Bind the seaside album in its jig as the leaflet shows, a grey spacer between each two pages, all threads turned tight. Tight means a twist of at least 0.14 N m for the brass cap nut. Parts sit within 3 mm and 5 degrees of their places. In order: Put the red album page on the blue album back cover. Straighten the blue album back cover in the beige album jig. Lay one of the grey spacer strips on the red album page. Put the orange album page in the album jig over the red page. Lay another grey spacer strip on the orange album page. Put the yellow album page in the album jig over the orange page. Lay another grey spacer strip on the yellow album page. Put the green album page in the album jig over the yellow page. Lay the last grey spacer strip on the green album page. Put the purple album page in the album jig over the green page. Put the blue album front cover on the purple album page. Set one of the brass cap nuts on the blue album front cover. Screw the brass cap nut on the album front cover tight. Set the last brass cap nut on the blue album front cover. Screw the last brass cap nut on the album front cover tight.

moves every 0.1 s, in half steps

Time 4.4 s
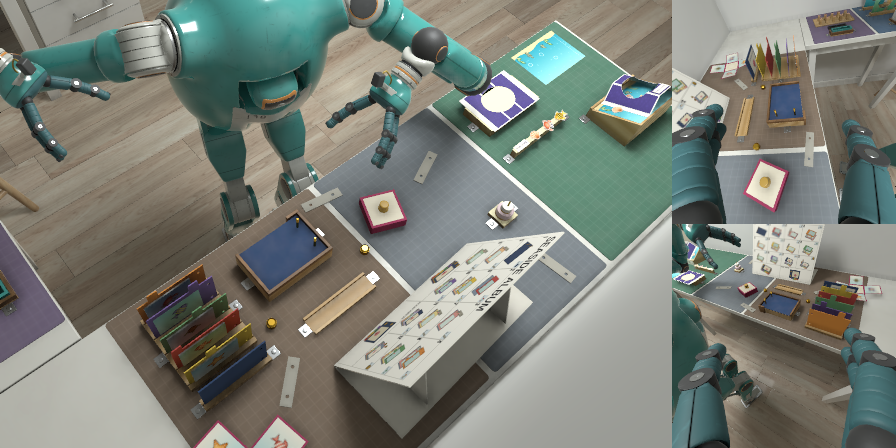C559 R389726432578555470464500407126t500425646i512574647m488574647e333757487 L520742441442553438438520576126t500575645i512426647m488426647e592766511

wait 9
Rt500501500i500499500m500499500 Lt500499500i500501500m500501500
R500498500t500509500i500491500m500491500 L500498500t500491500i500509500m500509500
R500494500t500512500i500488500m500488500 L500494500t500488500i500512500m500512500
Rt500511500i500489500m500489500 Lt500489500i500511500m500511500
Rt500508499i500490499m500490499 Lt500492500i500511500m500511500
Rt500506500i500489500m500489500 Lt500493500i500511500m500511500
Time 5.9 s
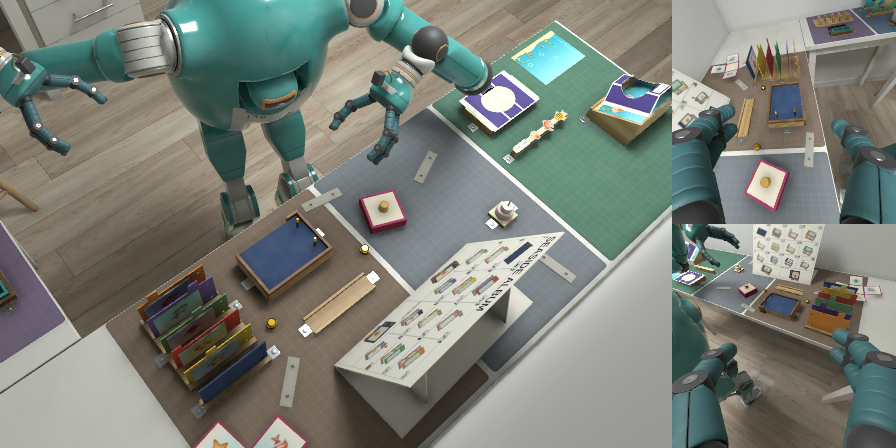C559 R389726432578555470464500407104t500439646i512559647m488559647e333757486 L520741441442553438438520576104t500562646i512440647m488440647e592765511

Rt500506500i500489500m500489500 Lt500494500i500511500m500511500
Rt500506500i500488500m500488500 Lt500494500i500511500m500511500
R500496500t500507500i500489500m500489500e502504492 L500496500t500494499i500511496m500511496
R499482502498500499500t500508500i500489500m500489500e506506465 L499480502498500499500t500493499i500511492m500511492e507470512
R498466504t500508500i500488500m500488500e511500445 L499462502t500492500i500513486m500513486e509442522
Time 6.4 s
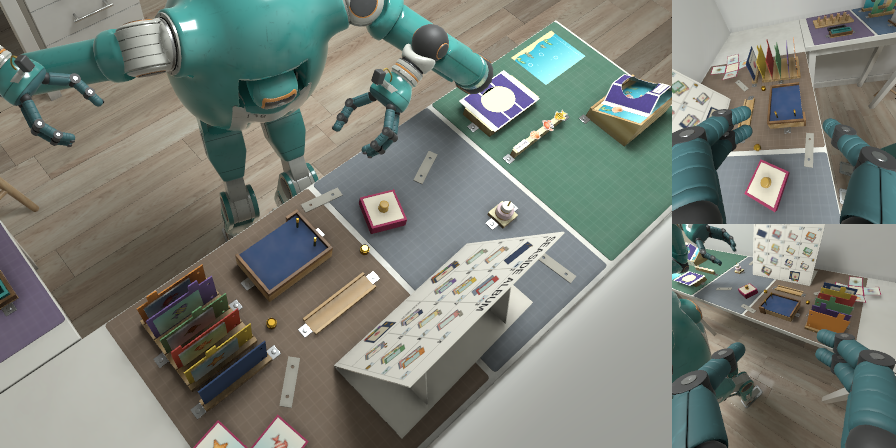C559 R389724433578555470464500407077t500448646i512542647m488542647e333757483 L520740441442553438438521575076t500552645i512459643m488459643e593762512

R498452504498500499500t500509500i500488500m500488500e512484439 L499448502498500499500t500491497i500512487m500512487e507428526
R498442504t500509500i500488500m500488500e511470441 L499438502498500499500t500491494i500511492m500511492e505422522
R498448504t500509500i500488500m500488500e509468453 L499446502t500491490i500503497m500503497e500432522
R499454502499500502500t500511500i500487500m500487500e511468463 L499454502t500487487i500503499m500503499e495440524
R500460500t500512500i500487500m500487500e513470469 L499462502t500489490i500503500m500503500e492446530
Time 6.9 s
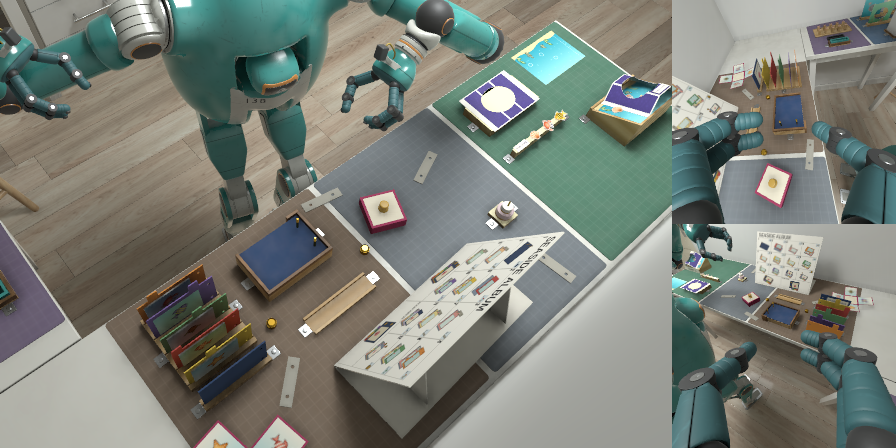C559 R389710433579554469464499407046t500462646i512525647m488525647e336750469 L520725442443553437438522575047t500536636i512472631m488472631e594743518

R501466498t500512500i500493500m500493500e515472469 L501468498t500492494i500503500m500503500e491448533
R502478496502500501500t500513500i500494500m500494500e519480474 L502484496502500501500t500495499i500501500m500501500e487456536
R503494493504500502500t500513500i500496500m500496500e519492474 L503502495504500502500t500501503i500505498m500505498e491476527
Rt500505499i500497499m500497499e513500482 L502510496t500501500i500501500m500501500
R502504496502502501500t500510496i500491497m500491497 Lt500498499
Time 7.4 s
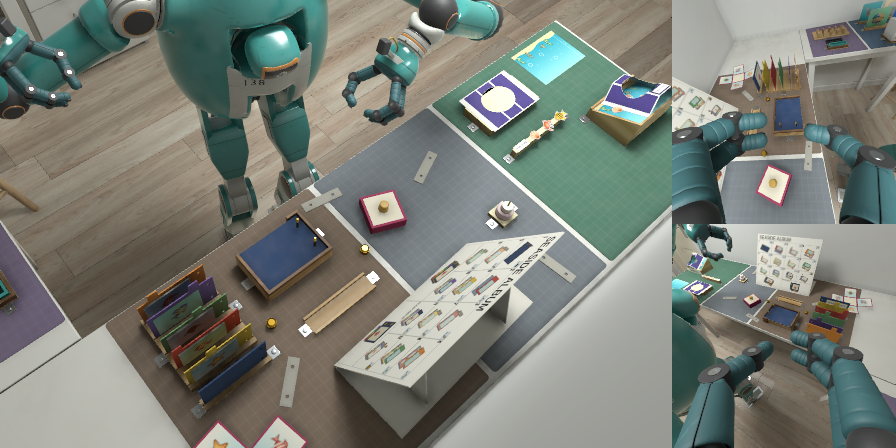C559 R389705432578555471465500406019t500479646i512515647m488515647e341746462 L520721441442553438438520576036t500529631i512476630m488476630e591735525

Rt500503499i500499499m500499499
R499498502500500500500t500509497i500494498m500494498 Li500499500m500499500
R499498502t500514495i500490496m500490496 L499496502500500500500
Rt500498501i500503501m500503501 B500497502
Rt500495503 B501492507
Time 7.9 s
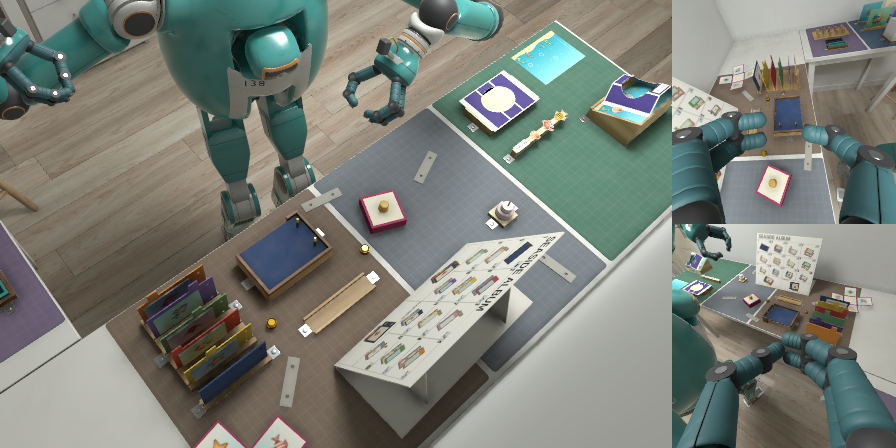C559 R389706432578555471464501407000t500492641i512506643m488506643e340746462 L520722441442553438438520576034t500526630i512475631m488475631e591734525

Rt500493504i500508503m500508503 B502486512
B503481517
B504475521
B504471524
B504468527
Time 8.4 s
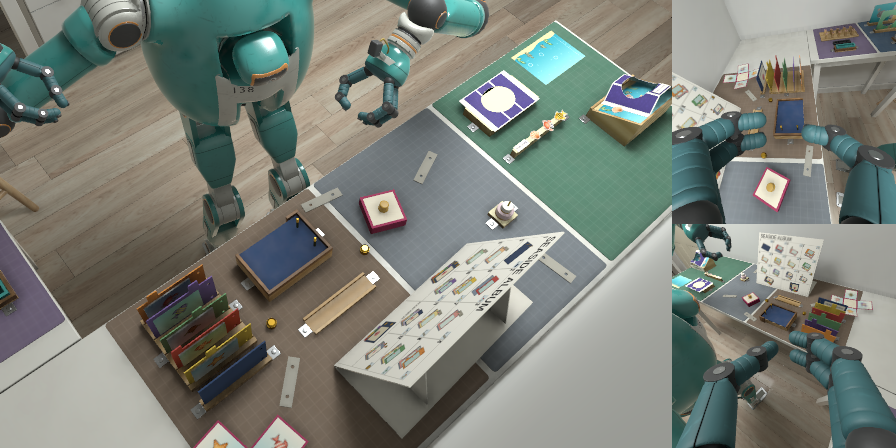C559 R387705423579555475470501405012t500485645i512514646m488514646e335746448 L517721439446553435433520572034t500526630i512475631m488475631e582734527

B505466529
B506464531
B506464531
B505465530
B505468528
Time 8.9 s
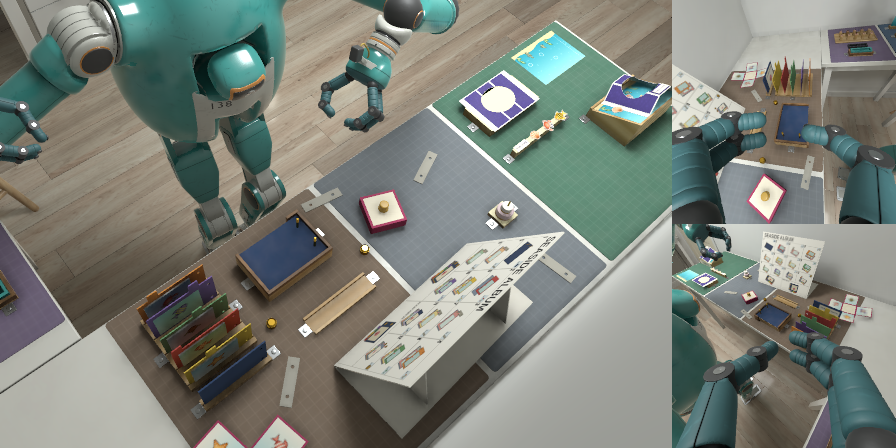C559 R382706402582555485482501402012t500485645i512514646m488514646e329746423 L509721434454553429425520563034t500526630i512475631m488475631e565734530

B504471526
B504474522
B503478518
B502484514
B501490509
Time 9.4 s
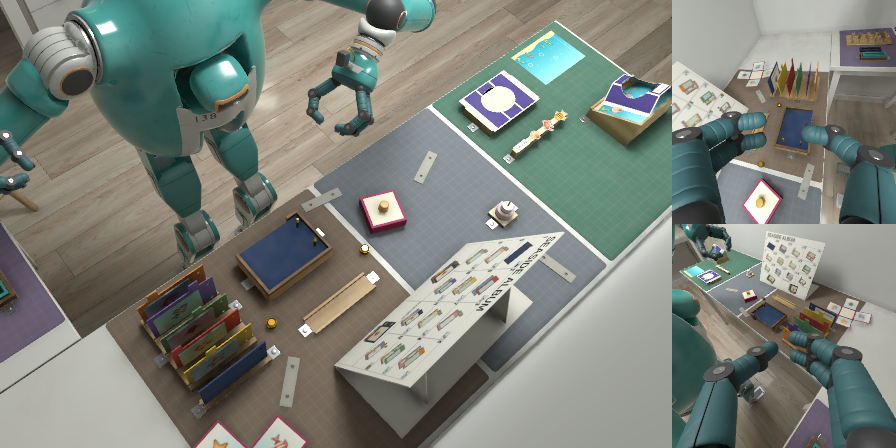C559 R381706390583555491489501401012t500485645i512514646m488514646e326746406 L505721431460553426421520557034t500526630i512475631m488475631e553734530

B501496504
hold
hold
hold
hold
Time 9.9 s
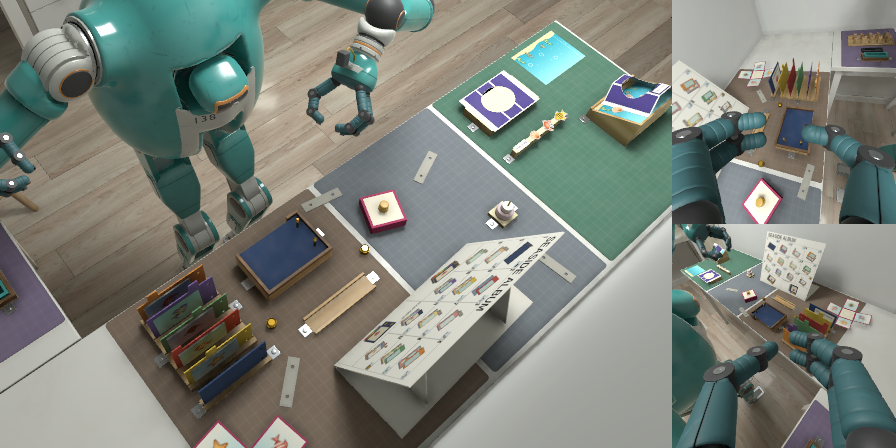C559 R382705388583555492490501400012t500485645i512514646m488514646e326746404 L505721431461553425420520557034t500526630i512475631m488475631e552734530

hold
hold
hold
E493506
E472523
E446544
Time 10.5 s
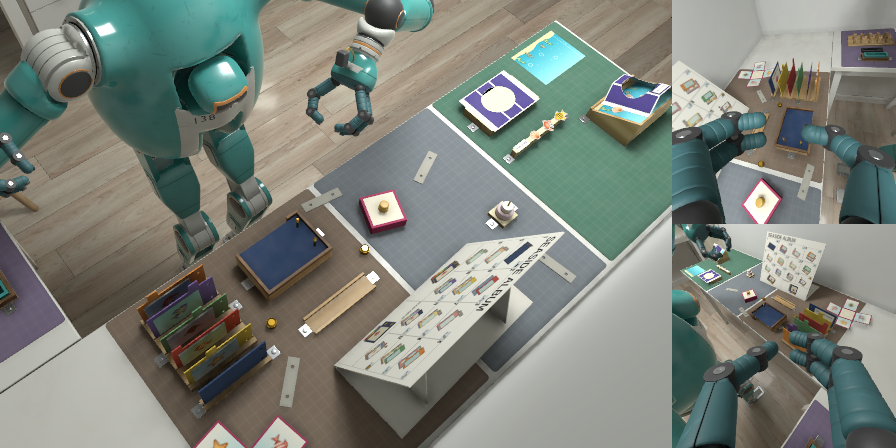C559 R381705388583555492490501400012t500485645i512514646m488514646e326746404 L505721431461553425420520557034t500526630i512475631m488475631e552734530

E430557
E436553
hold
hold
hold
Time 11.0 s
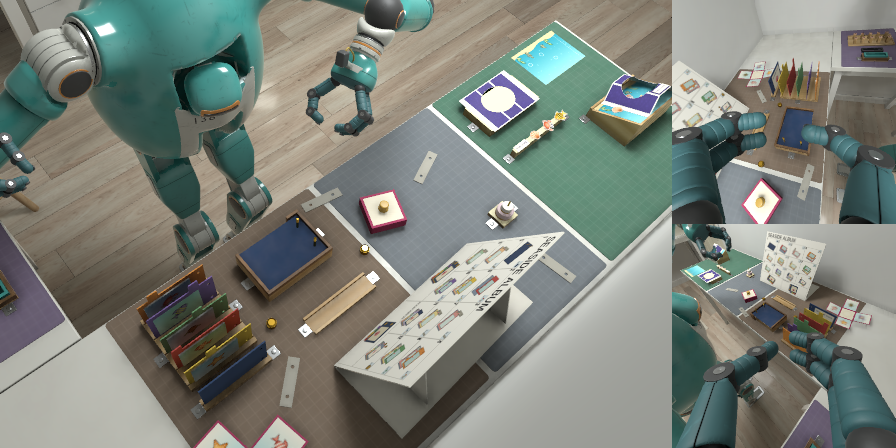C559 R381705388583555492490501400012t500485645i512514646m488514646e326746404 L505721431461553425420520557034t500526630i512475631m488475631e552734530

hold
hold
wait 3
L499500497502498501500
L494500493505496504500
L490502487508494506500e505484483
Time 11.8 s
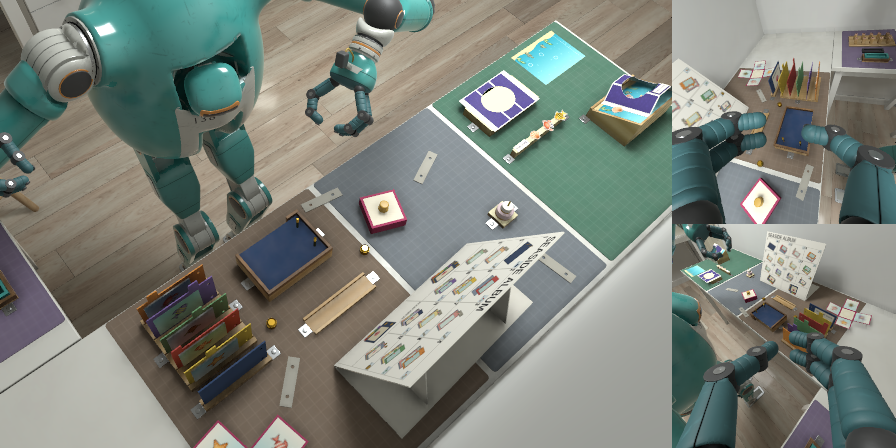C559 R381705388583555492490501400012t500485645i512514646m488514646e326746404 L505721431461554425419519556034t500526630i512475631m488475631e553734529

L488502482512490507500e509474480
L485502479515486511500e510464472
L482502475519482512500e510460467
L483504473521478513500e509452463
L484504471522474514500e508444460
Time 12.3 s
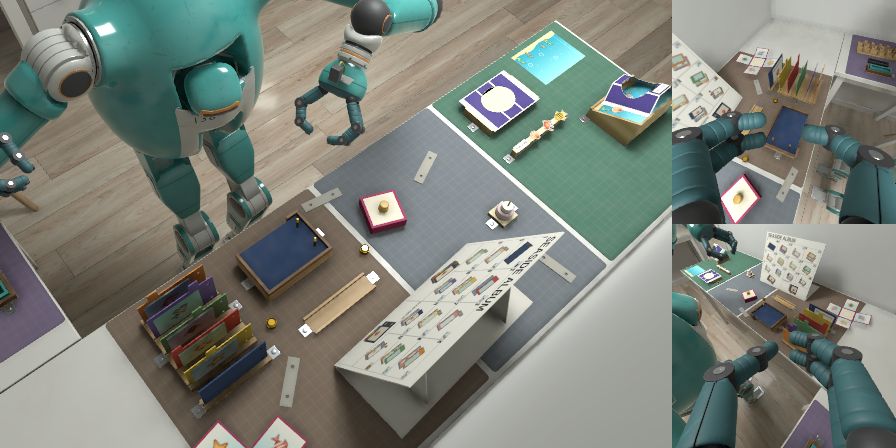C559 R381705388583555492490500400012t500485645i512514646m488514646e326746404 L501722424466561429411502545034t500526630i512475631m488475631e555724521

L486508470522470514500e506440459
L491502470521464513500e502430460
L497502471521460511500e499426462
L504502471519456510500e495424465
L509502473515454511500e492422473
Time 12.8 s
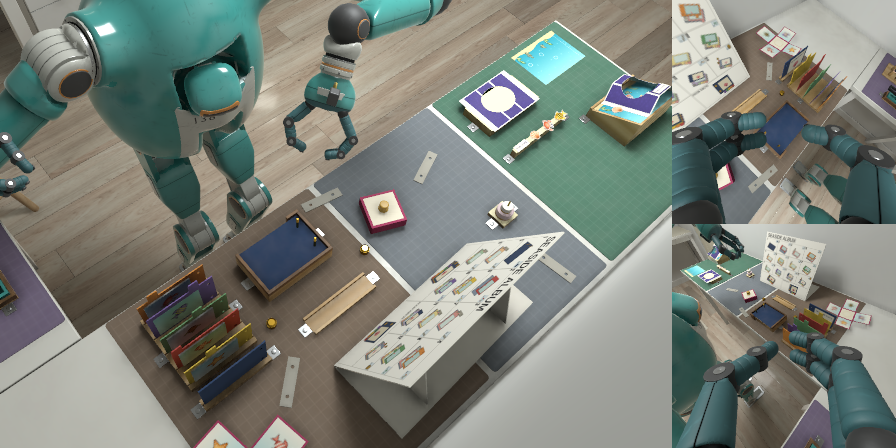C559 R381705388583555492490500400012t500485645i512514646m488514646e326746404 L499723417479571432402486516034t500526630i512475631m488475631e555705511

L516498477509452510500e492424479
L524492480505452509500e487426484
L528490481503452508500e485430485
L529484484499454506500e482432490
L530488486498458506500e483442493
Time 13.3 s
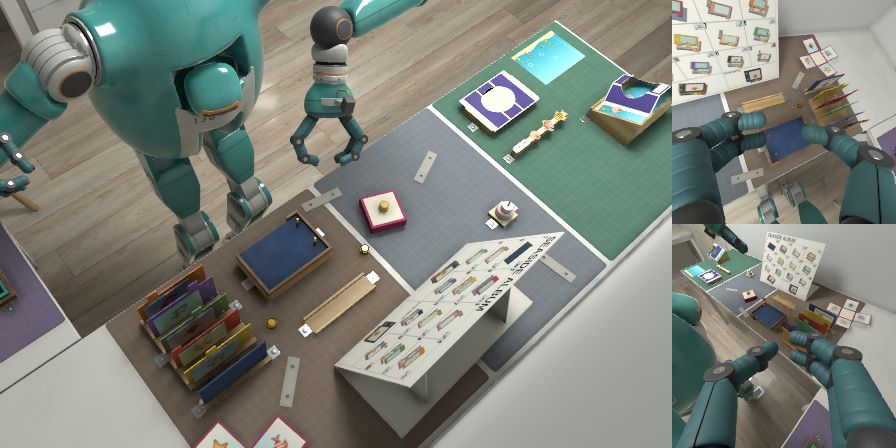C559 R381705388583555492490501400012t500485645i512514646m488514646e326746404 L506722411505574433408477468034t500526630i512475631m488475631e552686506

L529484488496464505500e486450498
L527486494494470504500e487458501
L521486496494476504500e488466502
L514490497497482503500e493478501
L510494498497490501500e496488500
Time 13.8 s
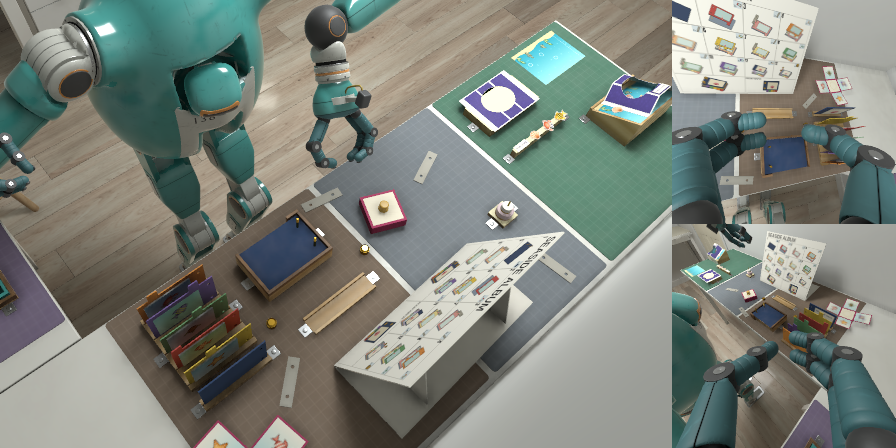C559 R381706388583555492490501400012t500485645i512514646m488514646e326746404 L512718409519571432419472448034t500526630i512475631m488475631e548676506

hold
hold
hold
hold
hold
hold
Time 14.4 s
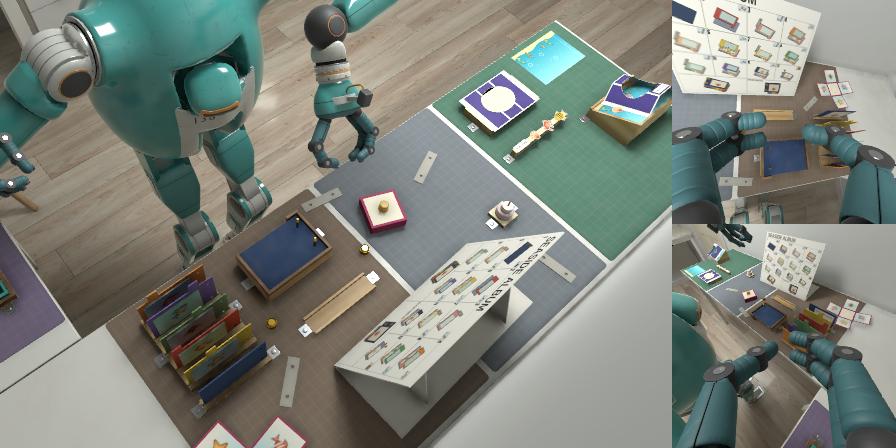C559 R381705388583555492490501400012t500485645i512514646m488514646e326746404 L513718409521571432421471446034t500526630i512475631m488475631e548675506

R504500502503500499500
R510498502507498499500
R514496504512498497500
R517494505515498495500
R523492508519496495500
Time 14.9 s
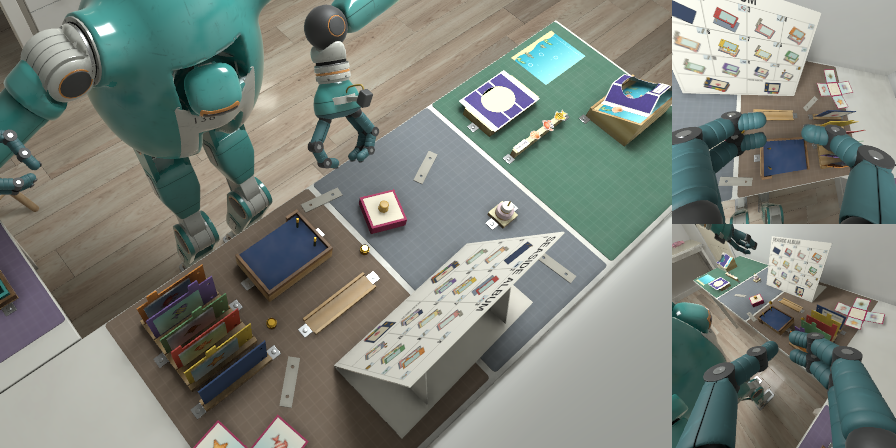C559 R385704389584553499492510401012t500485645i512514646m488514646e326746404 L513718409521571432421471446034t500526630i512475631m488475631e548675506

R527490507524496495500e504494491
R531490509528496495500e507496490
R534488512535496495500e504494491
R536486513539494495500e504492491
R539484515544494495500e504494491 L500500500
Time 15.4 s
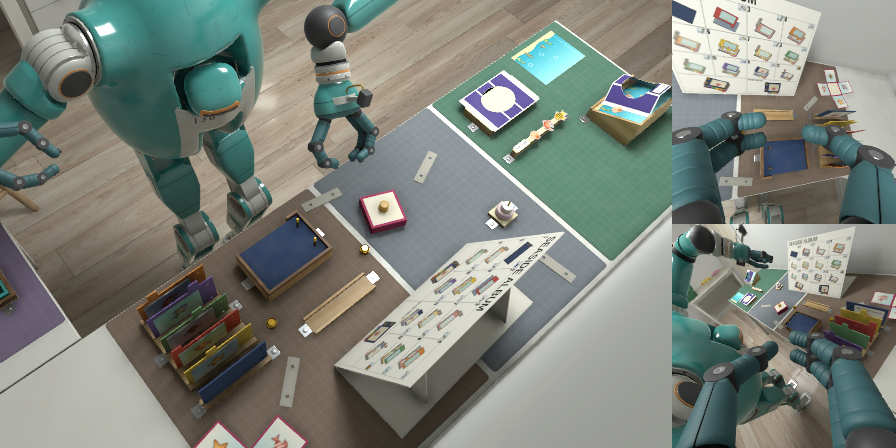C559 R394701393586547519498541409012t500485645i512514646m488514646e327743401 L513718409521571432421471446034t500526630i512475631m488475631e548675506

R542482513549496497500e504492491
R544482514556496500500e505492489
R544478514560496502500e505490489
R545478512566496504500e505492489
R546474509573496507500e505490489
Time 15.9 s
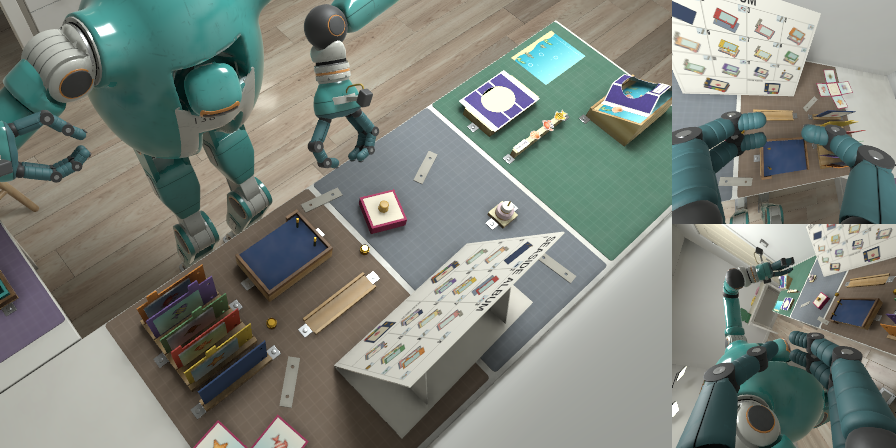C559 R406695397584530544500583444012t500485645i512514646m488514646e328741398 L513718409521571432421471446034t500526630i512475631m488475631e548675506

R550476504578496511500e507490488
R550474500583496515500e507488488
R553476494587496520500e504488491
R555480484594496525500e504490491
R557484474599498529500e507490490
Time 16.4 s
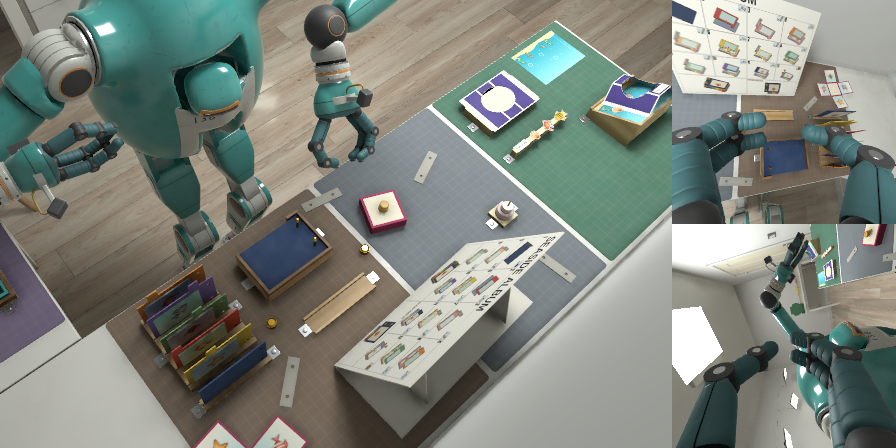C559 R420688396579500561483596522012t500485645i512514646m488514646e330737395 L513718409521571432421472446034t500526630i512475631m488475631e548675506

R559492462601498532500e504490491
R563500453606498536500e504488491
R565514443609498540500e504486491
R568528433612498543500e504486491
R568546422618500546500
